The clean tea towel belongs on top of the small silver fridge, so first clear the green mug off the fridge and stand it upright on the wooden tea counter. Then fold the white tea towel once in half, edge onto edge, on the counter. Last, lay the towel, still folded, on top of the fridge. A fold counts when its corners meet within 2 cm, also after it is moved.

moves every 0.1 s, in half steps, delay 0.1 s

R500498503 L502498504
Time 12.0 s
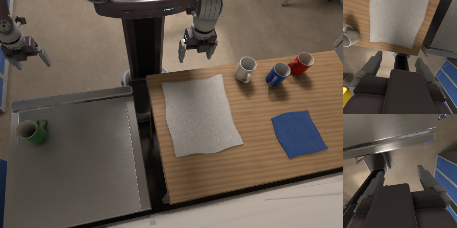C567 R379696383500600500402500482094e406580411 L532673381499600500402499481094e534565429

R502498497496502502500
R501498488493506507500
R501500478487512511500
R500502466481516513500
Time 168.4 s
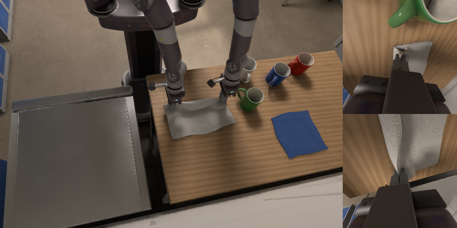C567 R516733358500598481519482404006e491617396 L572733369500598481512481403003e561613407

R492516529 L492516529
R493508517503500500500 L496510517
hold
R497500500
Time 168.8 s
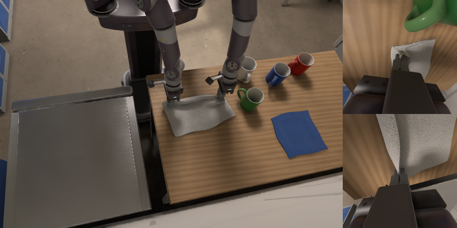C567 R515735362500599483519483403006e491618397 L572736373499598482512482402003e561614409

L498498503
R499498502
hold
hold
R498486499 L498482499504500501500
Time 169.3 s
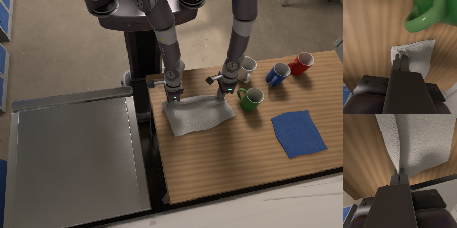C567 R515735362500599483519483403006e491618397 L572736373499598482512482402003e561614409

R500472497503500502500 L500466497506500502500
R499464494508500503500 L500460497509500501500
R499460494509500501500 L501454496509500501500
R500458493509500501500 L502452494510500500500
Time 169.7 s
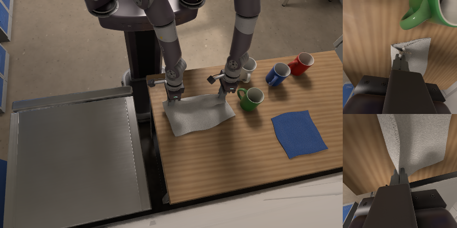C567 R515729361499599486519487403006e489614397 L572729372498599487512487402003e561608408

R503458492509500501500 L503450492510500500500
R501464491509500501500 L503456492509500501500
R500472493506502502500 L500466493506500502500
R501484496 L498482496504500501500
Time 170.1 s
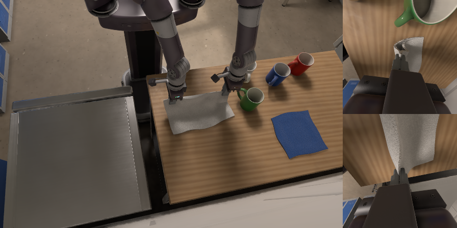C567 R516721359498600493519493402006e487611397 L573719370497600493512493401003e559603410

R498494499502500501500 L497492500
L499498502
hold
hold
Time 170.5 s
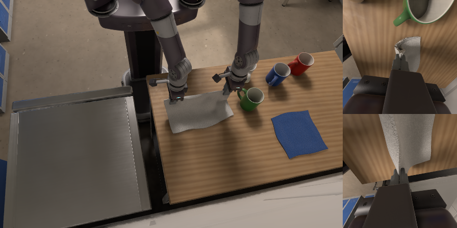C567 R516720358497600494519495402006e487611397 L573718369497600494512495401003e559603410

hold
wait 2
R496504509497496498500 L494500518496496499500
R493508517495490497500 L493502534493492500500
R491510526492488497500 L489502546491490499500
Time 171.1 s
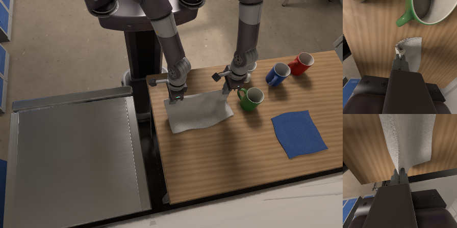C567 R516721359498600492521493402006e487611398 L572719371497600492514493401003e559602411

R493512527492488497500 L487506552492488497500
R492516529494488498500 L487514550494488498500
R494520530496490499500 L486522544496492499500
R494524530497494498500 L488528541497494500500
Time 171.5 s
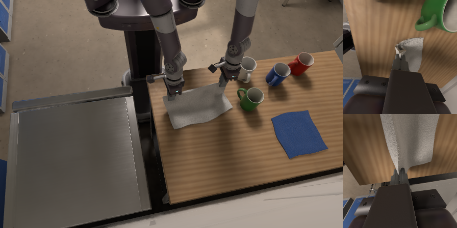C567 R515724365501599487529487405006e488609400 L570721382499599487522487403003e559599415

R492524529498496499500 L489532539497494500500
R492524529 L490532535500496500500
R493522527502498501500 L490532532503498500500
R491522526504498501500 L492532529504500501500
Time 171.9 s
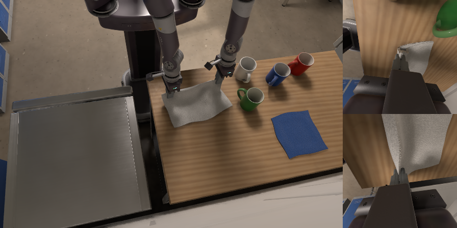C567 R514731371501599486532487406006e491612401 L569729391500599487526487404003e559605418

R494520523504498501500 L493532524503500502500
R495518521504498501500 L492528521503498502500
R494514518504498501500 L494522518504498501500
R495508511 L496512512
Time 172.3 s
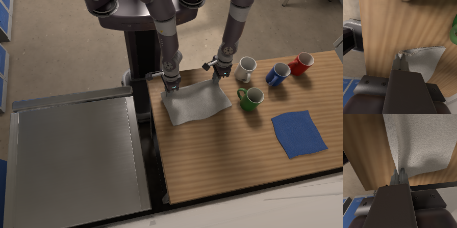C567 R513735376500599490533490406006e492614401 L568736395499599490526491404003e560611418

hold
hold
hold
hold
R498498499496502499511 L498500499496502502514
